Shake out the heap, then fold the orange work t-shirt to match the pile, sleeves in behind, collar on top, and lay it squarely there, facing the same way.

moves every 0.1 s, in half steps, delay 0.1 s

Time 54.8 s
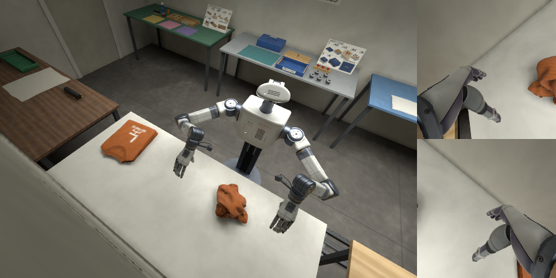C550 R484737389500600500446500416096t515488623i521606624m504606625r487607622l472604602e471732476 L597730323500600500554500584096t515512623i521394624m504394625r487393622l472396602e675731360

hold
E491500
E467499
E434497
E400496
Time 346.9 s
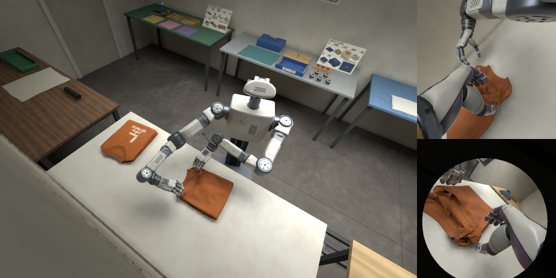C550 R469772373533594495594467488062t515508624i521585625m504585626r487586621l473588609e462747446 L502772418487598487568518571062t515492624i521415625m504415625r488414622l473412609e595739397

R507498494503484514500 L499500502497480503500
R503498497502490510500 L500500502498486500500
hold
hold
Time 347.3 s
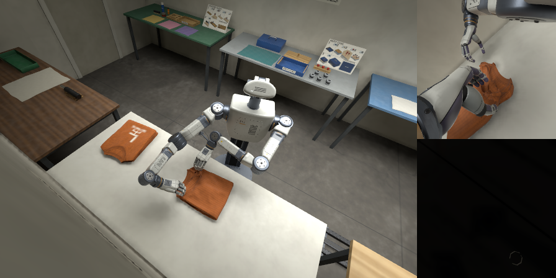C550 R470772372524597500597476498062t515508624i521585625m504585626r487586621l473588609e465743441 L502773419487598484558521579062t515492624i521415625m504415625r488414622l473412609e591739399

hold
R502512500500506500500t500505500i500495500m500495500r500495500l500495500 L501512496500498500500t500495500i500505500m500505500r500505500l500505500
R502524500502512501500 L502526493499492502500
R500536502503518505500t500505500i500495500r500495500l500496500 L504538491499488502500t500495500i500505500m500505500l500505500
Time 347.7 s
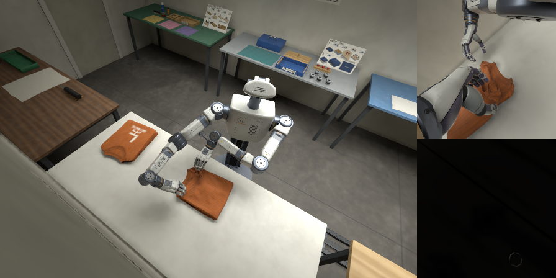C550 R470773372523597500597477497057t515510624i521583625m504582626r488583621l473584609e464743441 L502774418488598483556521580057t515490624i521417625m504418625r488417622l473416609e591739400

R500540502503520505500t500504500i500498500m500499499 L502542491498486500500t500496500i500505500m500504500r500505500l500504500
R500546502503520505500t500511499i500495500m500497499 L502546493498488500500t500496500e498534515
R500548502503518503500t500503500i500498500m500498500 L501546496498490500500t500496500i500502500m500501500e501550520
R502548500t500498500i500501500m500500501 L501548496500492500500t501488498i500506499m500504499e507558521
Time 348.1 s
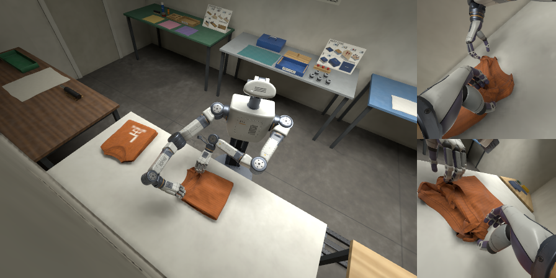C550 R470781372520598500597480484044t515519624i521577625m504579625r488580621l473582609e463749446 L503782417489597481549522584047t515485624i521423625m504422625r488422622l473421609e591744401

R502548500m500501500 L501546496500496500500t500497500i500502500m500501500r500506499l500506500e509556520
R502540500 L501538496t500502500i500499500r500500499l499500500e512546516
R502536501 L501532498r500498500e510536514
R502522501500500502500 L500518500l500497500e506522509
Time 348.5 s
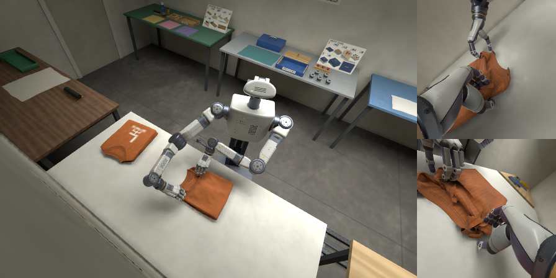C550 R470790372520598499596481480049t515515624i521579625m504579625r488580621l473582609e463752448 L503790416489597480547522585042t515481624i521425625m504424625r488425621l472423609e592754405

R500510500
hold
Rt500499500 L500506498t500502500
Lt500502501m500500501
hold
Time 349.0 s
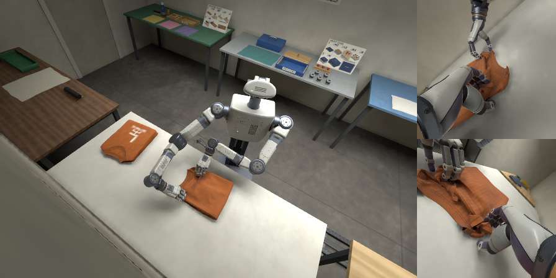C550 R470791372519598499596481480049t515515624i521579625m504579625r488580621l473582609e464753449 L503791416489597480547523585043t515482624i521424625m504423625r488423622l473421609e593757406

Lt500503501
Rt499503500i500496500m500497500r500497500l500497500 Lt500498500i500503500m500504500r500504500l500503500
R502506500501500498500t499505500i500495500m500496500r500495500l500496500 L497506497500500500500t500496500i500504500m500506500r500505500l500505500
Rt500505500i500495500m500496500r500495500l500496500 L497506495498500500500t500495500i500504500r500505500l500505500e503512505
R504504499499502496500t500504500i500495500m500496500r500495500l500496500 L497506495i500504501m500506500r500505500l500505500e504518509
R504504499499502496500t500504500i500495500m500496500r500495500l500496500 L499506494496500501500t500496500i500504501m500506500r500505500l500505500e506520509
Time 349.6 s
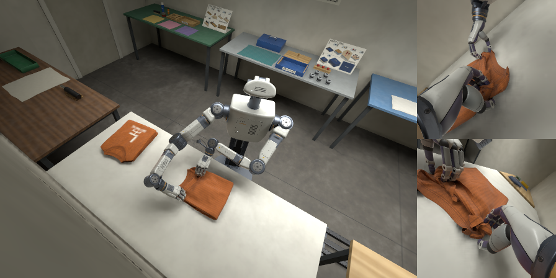C550 R471791372520598499596480480042t515519624i521576625m504576625r488575621l473578609e464753448 L502791416488597479547524585036t515479625i521427625m504427626r488427622l473425609e593757407

R504504499499500496500i500495500m500496500r500495500l500496500 L497506495t500496500i500505500m500506500r500505500l500505500e505514505
R504504499499500496500t500504500i500495500m500496500r500495500l500495500 L497504495499502502500t500495500i500507500m500506500r500505500l500505500
R505504497499500496500i500495500m500496500r500495500l500495500 L497504495499502502500t500495500i500507500m500501500r500506500l500505500
R504504499501502496500t500504500i500495500m500496500r500495500l500495500 L499504494497500503500t500495500i500507500r500506500l500505500
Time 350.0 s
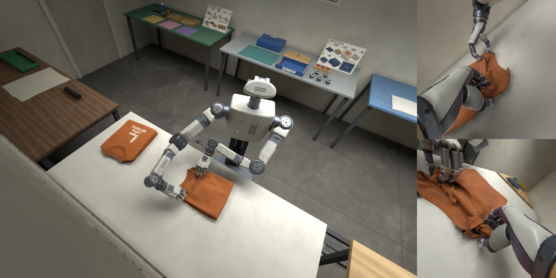C550 R472791372523597498595477480034t515522624i521572625m504571625r488569621l472573609e464754449 L502791415487597477547526584027t515474625i521433626m504431626r488433622l473432609e594760408

R504504499501500496500t500504500i500495500m500496500r500495500l500495500 L497504495t500495500i500508500r500506500l500505500
R504504499499500496500t500504500i500495500m500496500r500495500l500495500 L497504495498500500500t500494500i500508499r500506499l500505500
R505504497499500496500t500504500i500494500m500496500r500495500l500495500 L496504493498502500500t500493499i500509499m500499500r500507499l500505500
R506504499499502496500t500505500i500494500m500496501r500495500l500494500 L498504492496500501500t500493499i500509499r500506499l500505500e505510505
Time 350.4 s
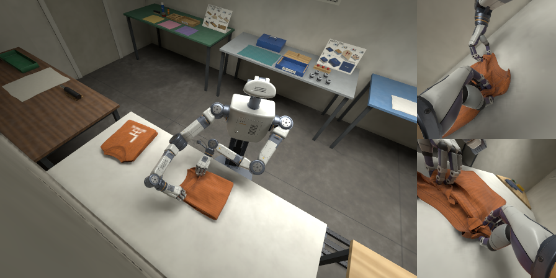C550 R473791372526597498594474480026t515526624i521567626m504567625r488563622l472566609e465755449 L501791414486596475547529584019t515470625i521441626m504432625r488439622l473438609e594760408

R506504499501502496500t500505500i500493500m500496501r500495500l500494500 L498504492497500503500t501492499i500508499r500505500l500505500e506518509
R504504499499500496500t500506500i500493499m500495500r500495500l500494500 L497504495t501497499i500509498r500505500l500505500e507520511
R505504497499500496500t500507499i500492499m500494499r500495500l500494500 L496504493498500500500t502486496i499510497m500503500r500502500l500501500e503512505
R505504497499500496500t500508499i500492499m500494499r500495500l500494500 L496504493496500501500t503471489i498517493m500508498r500502499
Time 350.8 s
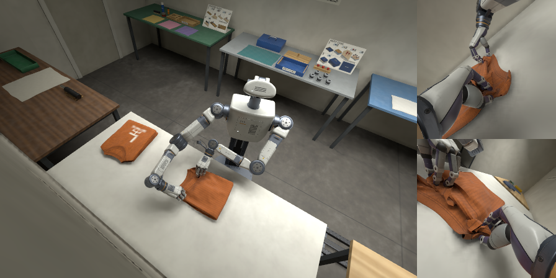C550 R474791371529596497593471479018t515529625i521562626m504562626r488556622l472559609e465755449 L501791413484595473547531583015t514469625i522446627m504432625r488445622l473444609e595762409

Rt499505499i500492499m500494499r500495500l501494500 L497504495t505459480i497522489m500511497l500499500
Rt499503499i499498499m500495500r500495500l501494500 L499504496t505462480i496523489m500509497l500501500
Rm500494500r500495500 Lt506464481r500503500
Rm500494499 Lt506464480i496524488m501505498l500502500
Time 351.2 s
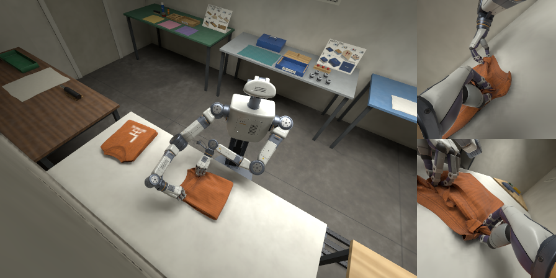C550 R475791371530595496593469479014t515529625i522558626m504558626r487550622l472551610e465756449 L501790413484594471547533582003t514461624i522448626m504440623r487445622l473444609e594763409

Rt500507499i500496499m500497499r500502500l500501500 Lt506463480i496525488m501506498r500504499l500502500
Rt502522493i500488496m501494496r500503500l500503500
Rt504536485i499481492m501490494r500502500
Rt505541480i498478490m501487494l500501500 Lt506463480i496526487m500506498r501504499l500501500
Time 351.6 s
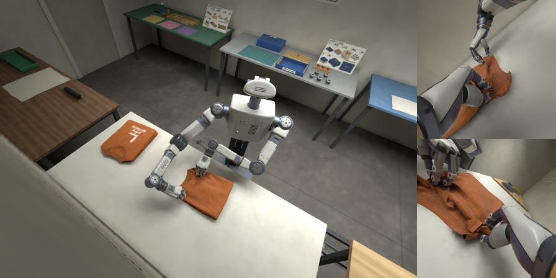C550 R475791371531595496593469479010t516531625i521557626m504557626r487549622l473551610e465756449 L501790412484594471547533582002t514461624i523448626m504440623r487446622l473447609e595763409

Rt504538481
Rr500499500 Li496526487
Ri496477490m500485493l500499500
Rt503537480r500498500l500498500
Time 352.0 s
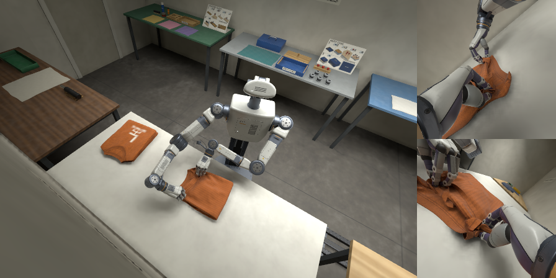C550 R475790371531595496593469479006t517536624i524557626m505557626r487549622l473552610e465756449 L501790412484594471547533582002t514461624i522447626m504441624r487447622l473448609e595763409

R500504500 L500502498502502500500
R502496500502504501500t505538480i499476489 L501492496502504500500
R503484497500506502500 L505482495502506500500
R505472497501508504500e486492518 L507472494503508497500m500506497
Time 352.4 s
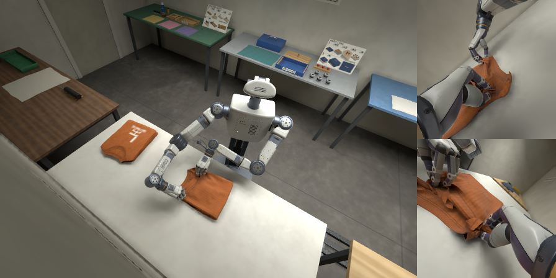C550 R475789371530595496593470478005t515536624i521557626m502556626r487548622l473550610e465756449 L501789412483595472548533581002t514461624i522447626m504441624r487448622l473448609e595763409

R505464497501510504500m503486494r500499500l500499500 L507466496503510497500
R506460499499510504500t505538480i498476489 L505462497504512499500
R506462499499510502500 L506464499502512500500
R504464499499508502500m499485493 L505466497502510500500e507472478
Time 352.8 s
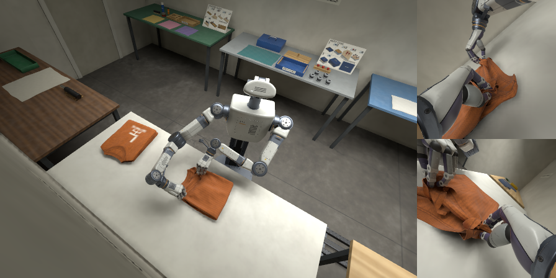C550 R476783371527596494592472473005t516536624i522556626m506556627r487547622l472549610e462754452 L502783412482595475554530579001t514461624i522447626m504441623r488449622l473448609e597760406

R503472497500506500500 L506474499e503472481
R501484498500504500500i497476489
Rt505539480
Ri497475489m502485493
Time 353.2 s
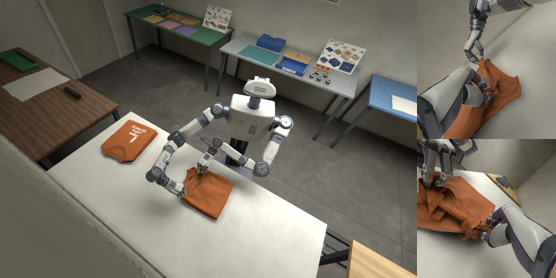C550 R477778370527596493591472469005t516536624i522556626m502555627r487547622l472549610e461754454 L503779411482595476557530577001t514460624i522447626m504441623r488449622l473448609e598756402

L500500500500502498500
Rt505540479
Rt505541479i497474488m505485493 L500500500500500500500
hold
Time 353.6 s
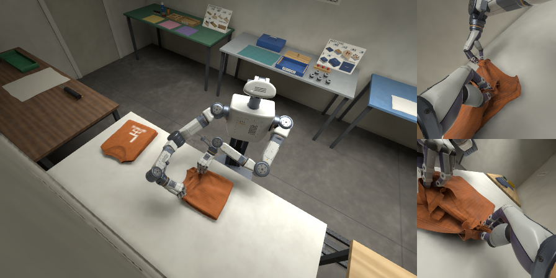C550 R477778370527596493591472469004t516536624i522556627m501554627r488546622l472549610e461754454 L503779411482596476558529576001t514460624i522447626m504441623r488449622l473448609e598756402

hold
hold
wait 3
R499506502 L494506501502502500500
R499514504499502502500 L491514504501506498500
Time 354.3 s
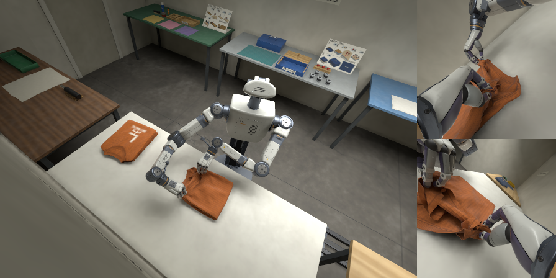C550 R477778370527596493591472469005t517536625i522555627m509555627r488546622l472549610e461754454 L503779411482596476557530577001t514460624i522447626m504441623r488449622l473448609e598756402

R498520507499506502500 L487522507501508498500
R498522509498508500500 L485526508501508498500
R498524509 L483526508502508500500
R498524509498506500500 L483526508504510499500
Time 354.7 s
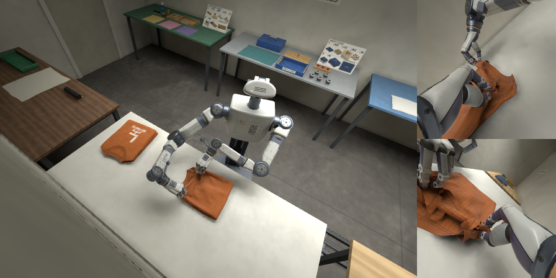C550 R477781371526596492590473466005t517536625i522555627m509555627r488546622l472549610e460755457 L501782412482596478561528574001t514460624i522447626m504441623r488449622l473448609e598757403

R498524507498506500500 L485524508502510500500
R498520507500506500500 L489520507501508498500
hold
hold
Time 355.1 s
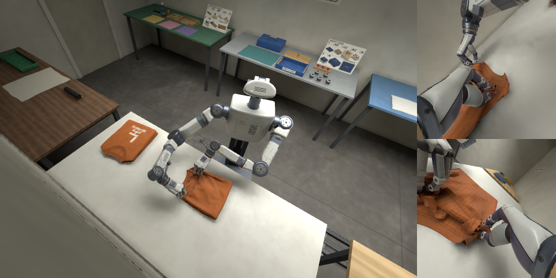C550 R476786373525596490589473463005t517536625i522555627m509555627r488546622l472549610e460758460 L498787414482596481565526571001t514460624i522447626m504441623r488449622l473448609e598759404

hold
hold
L498500500
Lt505472486i497519491m501502499r499497500l499496501
L499500502t503496497i499499498m500493501r499488501l498491501
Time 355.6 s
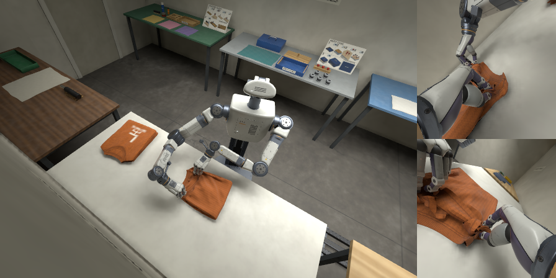C550 R476786373525596490589473463005t517535625i522555627m509555627r488546622l472549610e460758461 L498787414482597481566526571001t514460624i522447626m504441623r488449622l473447609e597759404

L499500502t501517501i499482499m500486502r500478500l499479500
L499500504t501522501i499479499m500486501l500483500
L499500502t501523501i499480499m500491501r501488499
L499500502t500510500i499492499l501494499
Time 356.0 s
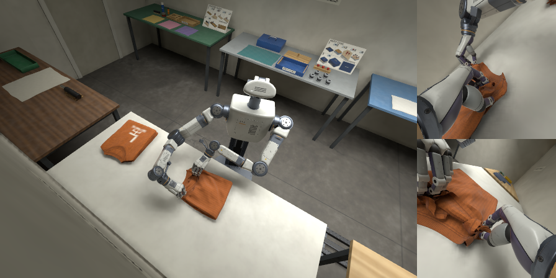C550 R476786373525596490589473463005t517535625i522555627m509555627r488546622l472549610e460758461 L497787415482597481566526571034t515477624i522429625m504426625r487428622l472428610e597759405

L499500502t500502500i499499500
L499500502502500500500
L499498502
L499498502l500499500
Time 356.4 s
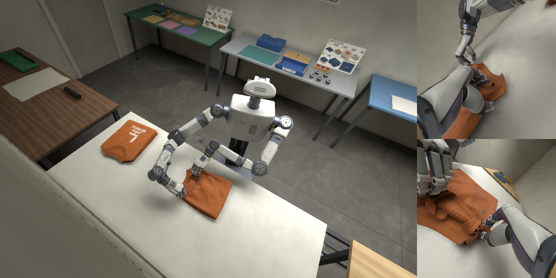C550 R476786373525596490589473463005t517535625i522555627m509555627r488546622l472549610e460758461 L497787415483597482566525571042t515482624i521425625m504425625r488425621l473423609e597759405

L499498502
L499500502
L499500502
hold
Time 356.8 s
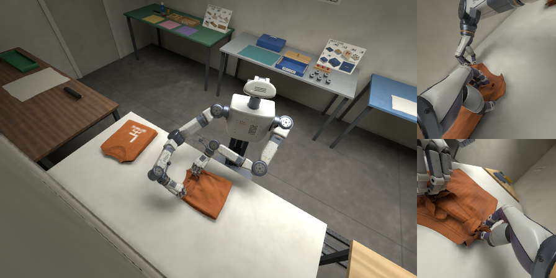C550 R476786373525596490589473463005t517535625i522555627m509555627r488546622l472549610e460758461 L497787416483597482566525571042t515482624i521425625m504425625r488425621l473423609e596759405

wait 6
L498506500
L498512500e498498500
L498518500
R500502500 L498518500
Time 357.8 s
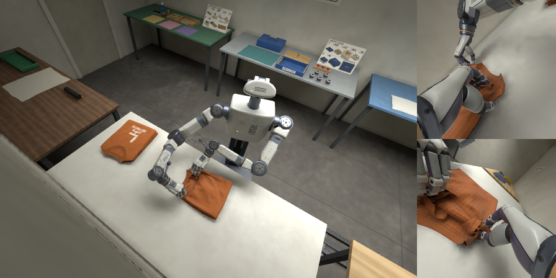C550 R476786373525596490589473463005t517535625i522555627m509555627r488546622l472549610e460758461 L496788416483597482566525571042t515482624i521425625m504425625r488425621l473423609e596759405

L498520500
L498516500
L498510500
hold
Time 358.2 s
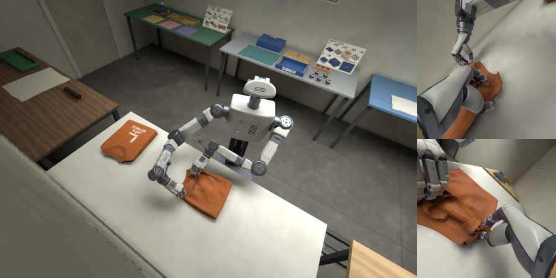C550 R476786373525596490589473463005t517535625i522555627m509555627r488546622l472549610e460758461 L496791416482597482566525571041t515481624i521425625m504425625r488425621l473423609e596760406

hold
Lt501501501
Lt501497501i500505500m500505500r500505500l500505500
L500510498496500501500
L500510498495500503500t501496500i500505500m500505500r500505500l500505500
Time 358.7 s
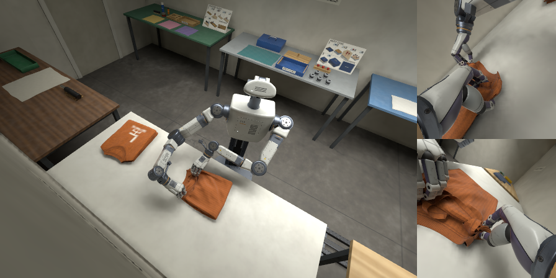C550 R476786373525596490589473463005t517535625i522555627m509555627r488546622l472549610e460758461 L496791416483597482566525571037t514480624i521428625m504427626r488427621l473425609e596760406

L500510498493498506500t501495500i500505500m500506500r500505500l500505500
L500510498492498508500m500506500r500505500l500505500e508520508
L500510500492500508500t500497500i500505500m500506499r500505500l500505500e511526512
L502510500490500509500t500497500i500505500m500506499r500505500l500505500e513530511
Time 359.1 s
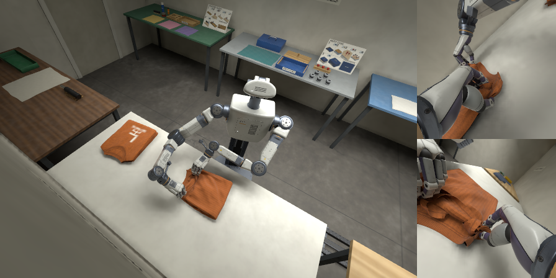C550 R476786373525596490589473463005t517535625i522555627m509555627r488546622l472549610e460758461 L496791417479595478565531570025t515474624i521434625m504433626r488434621l473431609e596761406

L501510498490500509500t500497500i500505500m500506499r500505500l500505500e513528511
L501510498488500511500i500505500m500505500r500505500l500505500e514528513
L501510498486500512500t500498501i500505500m500505500r500505500l500505500e514526513
L502510500486498512500t500498501i500505500m500505500r500505500l500505500e514528515
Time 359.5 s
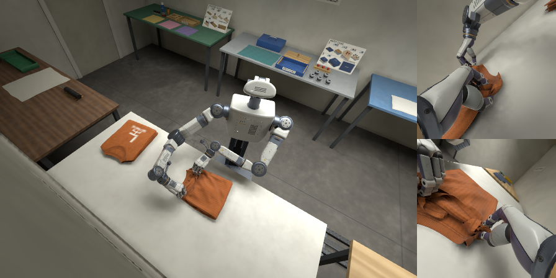C550 R476786373525596490589473463005t517535625i522555627m509555627r488546622l472549610e460758461 L496791416473592472563539567015t515469624i521440625m504439626r488440622l473438609e599766409

L502510500486498512500t500498501i500505500m500506500r500505500l500505500e514530515
L500512500485500514500t500497501i500506500m500506500r500505500l500505500e516530517
L500512498485500514500t500496500i500506499m500507499r500505500l500505500e518528514
L501512498488500511500t500501500i500508499m500508498r500506500l500506500e516526515
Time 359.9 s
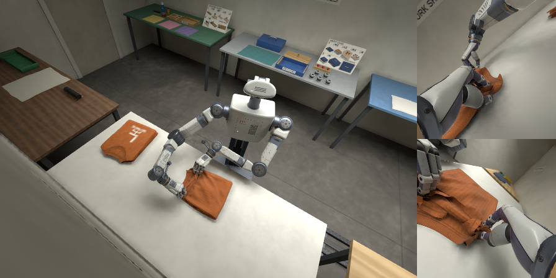C550 R476786373525596490589473463005t517535625i522555627m509555627r488546622l472549610e460758461 L496791417465586463558551563007t515465624i521444626m504442627r488445622l472444609e601771411

L501512498493500506500i500508498m500504498r500506499l500506500
Lt500493498i500506497m501505497r500506499
Lt502478492i499513494m501509495
Lt504465484i498520490m501512494
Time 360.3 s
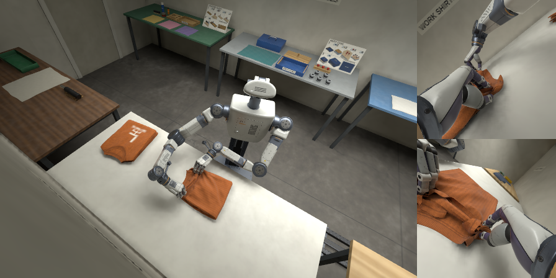C550 R476786373525596490589473463005t517535625i522555627m509555627r488546622l472549610e460758461 L496791417461583459556556561005t515466624i522446626m504445626r487449623l472450610e603774413

Lt505462480i497523489m501513493r502508496
hold
hold
Lt504463481
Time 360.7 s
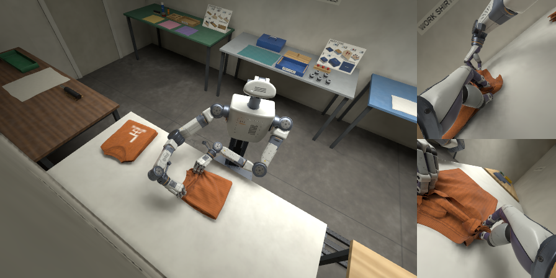C550 R476786373525596490589473463005t517535625i522555627m509555627r488546622l472549610e460758461 L496791417461583459557556560003t516463624i522445626m505445626r487449623l472450610e603774413

Li497524489m500514494
hold
Li497525488m501514493
Lt504462480i497525488m502514493
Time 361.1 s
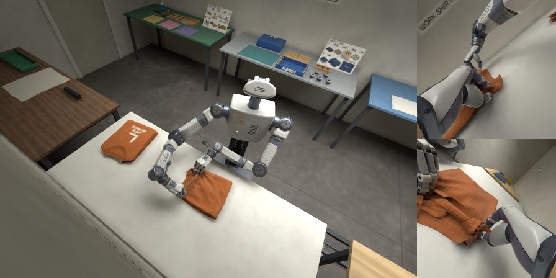C550 R476786373525596490589473463005t517535625i522555627m509555627r488546622l472549610e460758461 L496791417461583459557556560003t516463624i522445627m503445626r487449623l472450610e603774413

hold
hold
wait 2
R500494498500502500500 L501500498502496501500e502508508
R501486498500504500500 L503490497502494501500e501512514
